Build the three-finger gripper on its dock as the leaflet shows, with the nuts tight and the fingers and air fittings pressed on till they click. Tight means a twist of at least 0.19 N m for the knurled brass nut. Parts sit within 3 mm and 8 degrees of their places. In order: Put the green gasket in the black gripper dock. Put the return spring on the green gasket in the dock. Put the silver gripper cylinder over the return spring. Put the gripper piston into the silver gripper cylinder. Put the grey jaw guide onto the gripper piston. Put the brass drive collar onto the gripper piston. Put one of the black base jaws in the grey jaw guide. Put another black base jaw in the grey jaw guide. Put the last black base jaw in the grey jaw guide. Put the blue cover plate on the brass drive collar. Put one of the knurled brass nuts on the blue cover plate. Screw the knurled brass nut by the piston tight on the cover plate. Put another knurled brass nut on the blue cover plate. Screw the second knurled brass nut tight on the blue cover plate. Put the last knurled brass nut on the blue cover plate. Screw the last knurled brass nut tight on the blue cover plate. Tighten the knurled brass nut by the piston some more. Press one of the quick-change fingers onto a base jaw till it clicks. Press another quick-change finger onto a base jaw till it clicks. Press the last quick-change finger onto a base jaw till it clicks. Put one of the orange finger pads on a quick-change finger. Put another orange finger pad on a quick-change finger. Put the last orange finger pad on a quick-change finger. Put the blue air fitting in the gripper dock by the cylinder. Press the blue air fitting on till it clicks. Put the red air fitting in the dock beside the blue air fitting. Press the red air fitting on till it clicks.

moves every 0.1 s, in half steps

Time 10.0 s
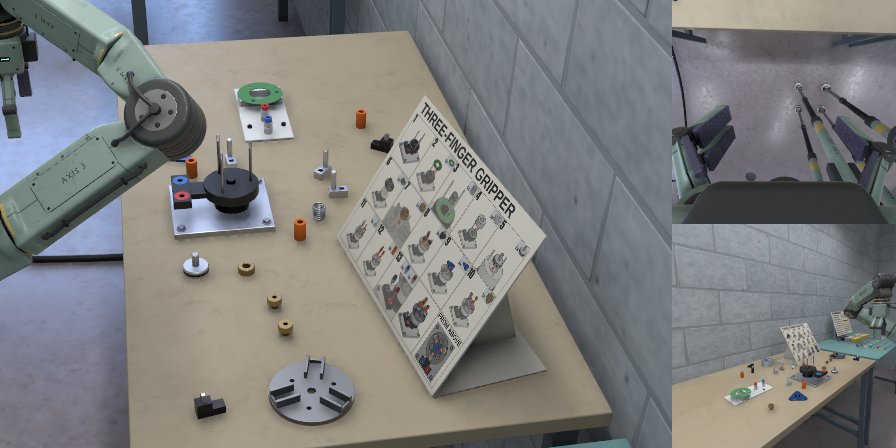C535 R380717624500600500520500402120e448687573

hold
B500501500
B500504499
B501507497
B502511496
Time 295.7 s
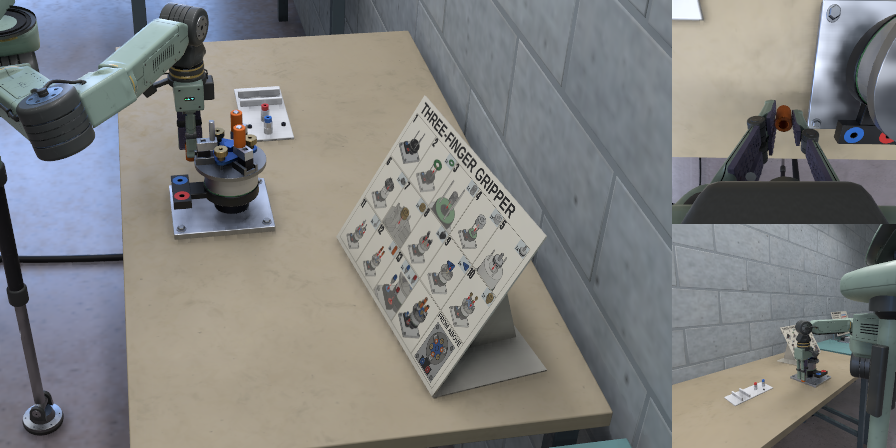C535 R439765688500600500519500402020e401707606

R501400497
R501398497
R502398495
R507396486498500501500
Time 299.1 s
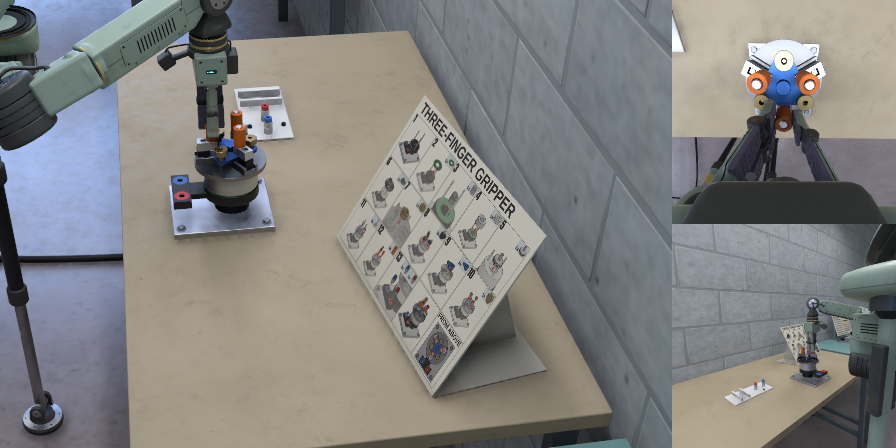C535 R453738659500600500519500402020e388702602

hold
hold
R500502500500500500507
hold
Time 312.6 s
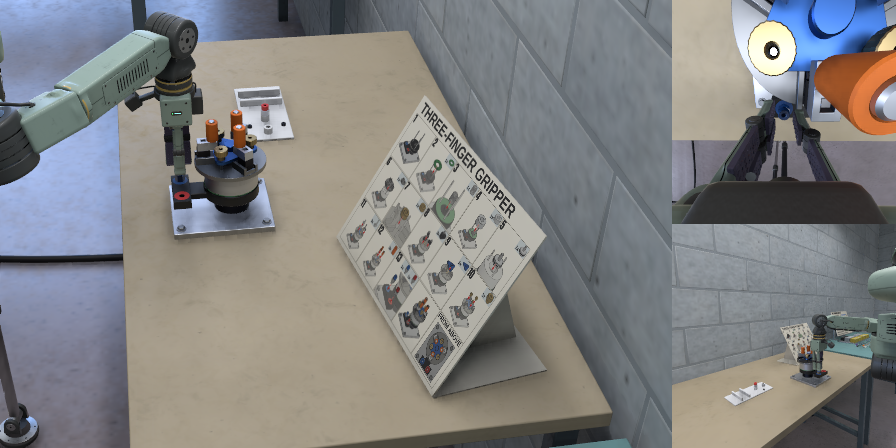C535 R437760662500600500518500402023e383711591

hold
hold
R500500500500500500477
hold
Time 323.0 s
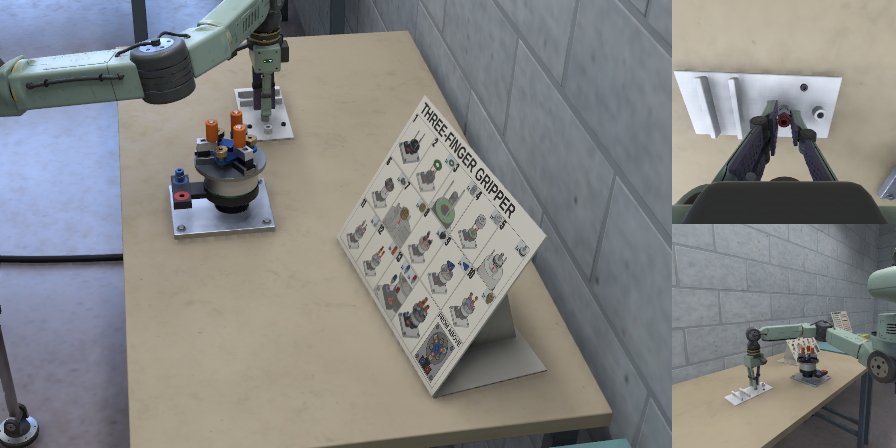C535 R471774740500600500522500402015e434712657

hold
hold
hold
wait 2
R500492500
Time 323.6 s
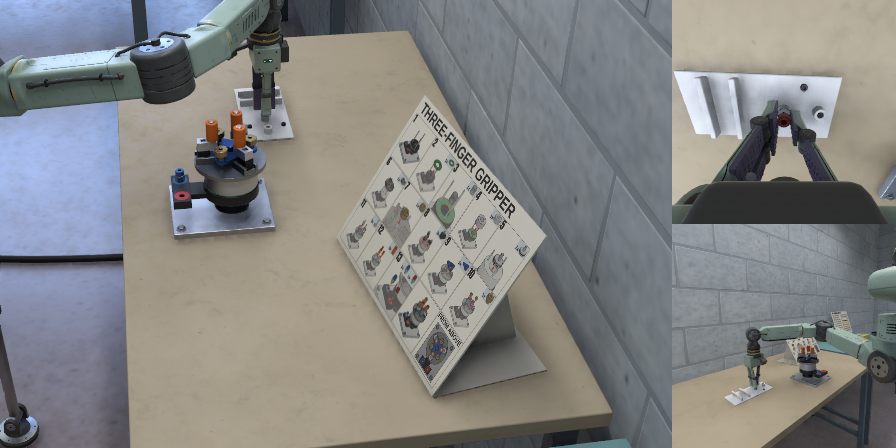C535 R471774740500600500522500402014e434712657

R500484500
R500474500
R499470498
R491462489
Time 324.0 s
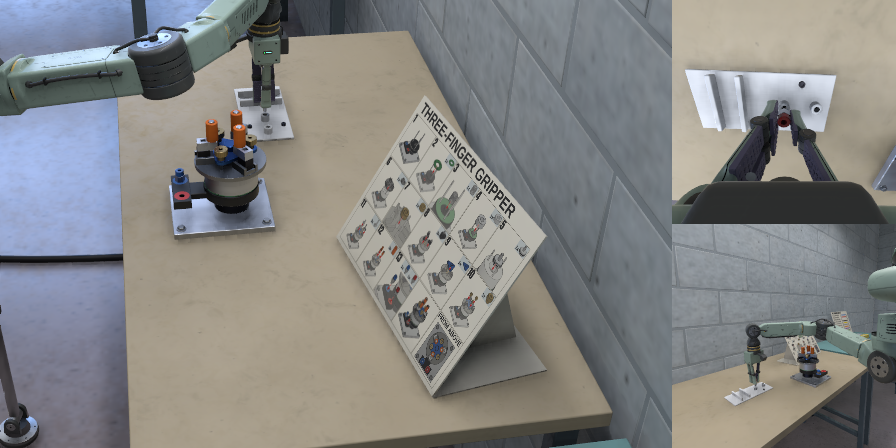C535 R471768740500600500522500402014e433710658

R481456476
R463454455
R450458439
R441462427
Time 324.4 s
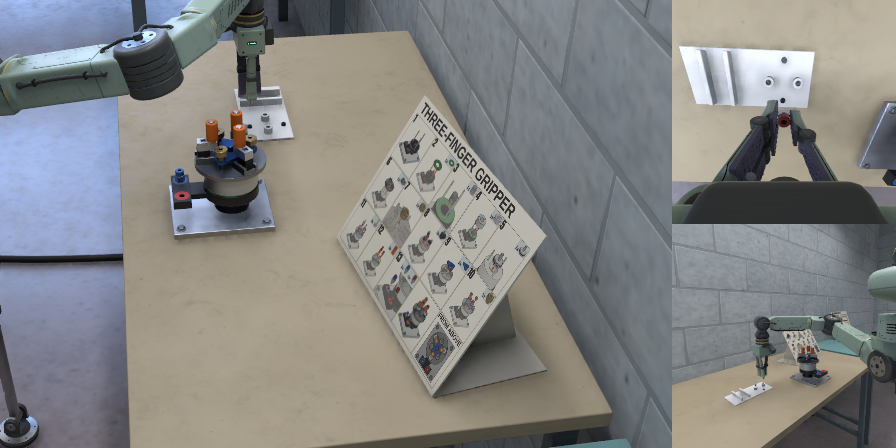C535 R463759730501600501522500402014e430705648

R436462421499502503500
R433462415
R435464415
R441464412
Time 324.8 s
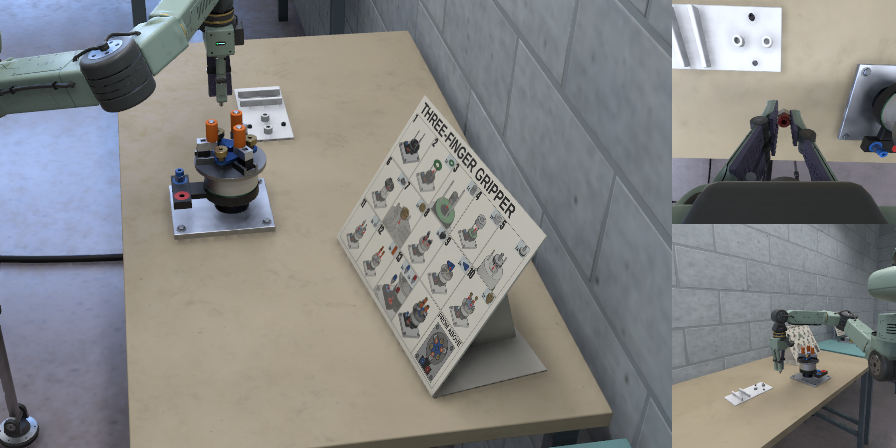C535 R450752713501600501521500402014e421700630

R447462407
R457462405e434486422
R464464400
R474464398498502501500
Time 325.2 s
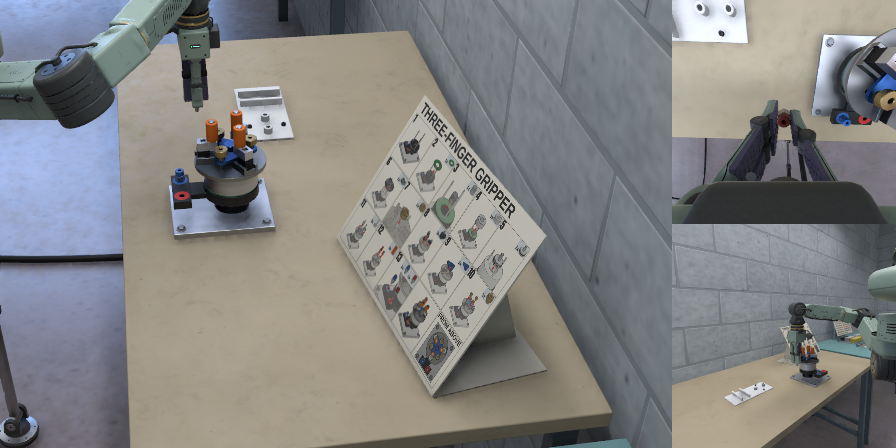C535 R441744693501600500521500402014e407698613

R481462395
R490462395
R495464396
R498468394e434506457
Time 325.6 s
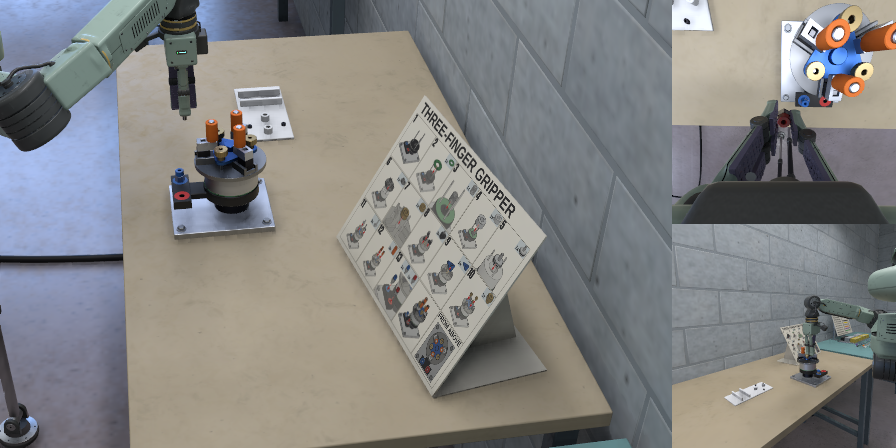C535 R439737672501600500520500402014e393700600

R502474393e419484463
R503488394498502501500e422490466
R502510403e438512468
R501552436e463538470
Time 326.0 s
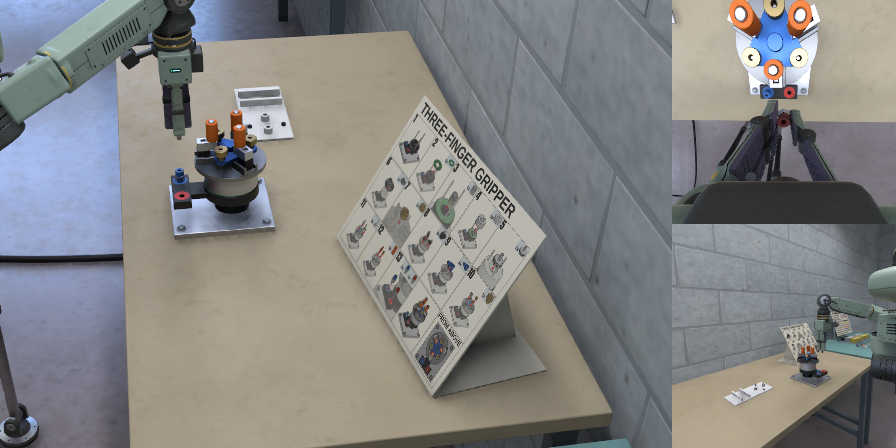C535 R440736651500600500519500402014e378701592

R502588475e483548477
R501596497e496546484
R501586502500500500500
R500560500
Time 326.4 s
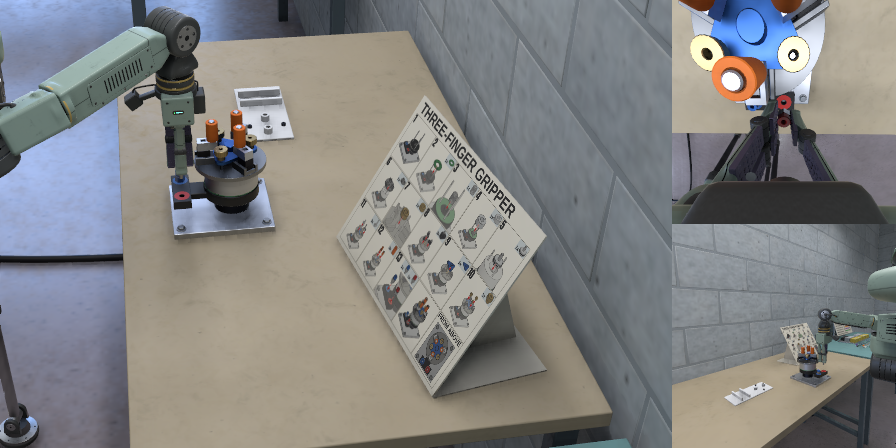C535 R440754650500600500519500402014e376710589

R500542500
R500526500
R500514500
hold
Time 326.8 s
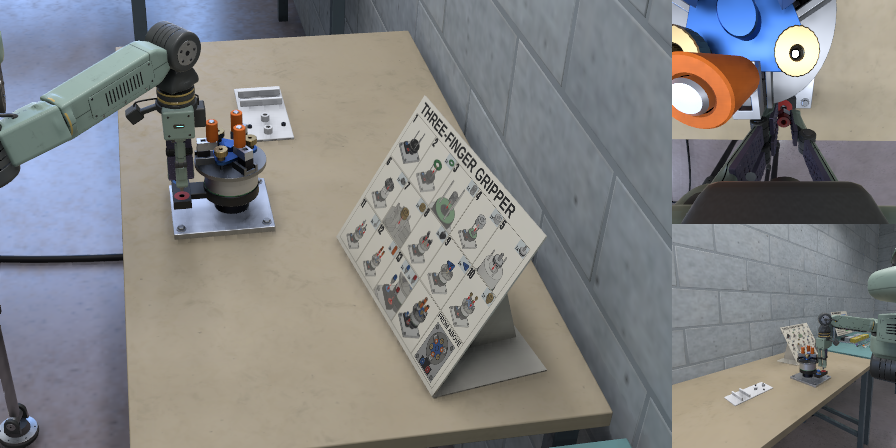C535 R440759650500600500519500402014e376713588

R500502500
hold
hold
R498506501500502500500
R498512501500504500500
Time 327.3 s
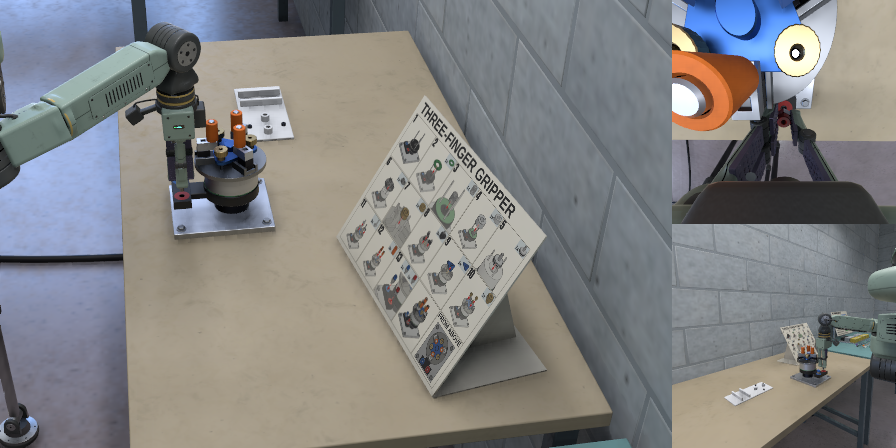C535 R440760650500600500519500402014e376713588

R498512501
R500510500
R500510500
R500510500
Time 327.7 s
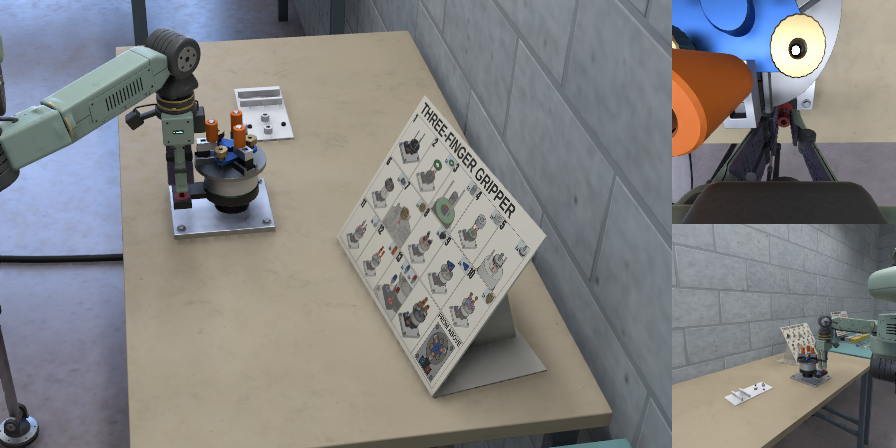C535 R439762650500600500517500401014e376715588

R500512500
R500514500
R500512500
R500508500
